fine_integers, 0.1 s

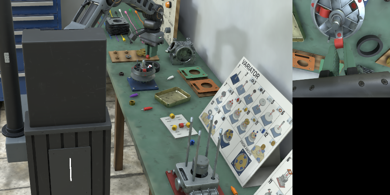R 416 -395 142, -4 -1 -100, 83 56 -4, 13. Base. Camera -1316 40 946, 84 -21 -50, -21 -98 6
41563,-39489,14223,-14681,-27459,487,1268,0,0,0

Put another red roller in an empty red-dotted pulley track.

41422,-39498,13715,-14919,-27327,483,0,8,-1,-1
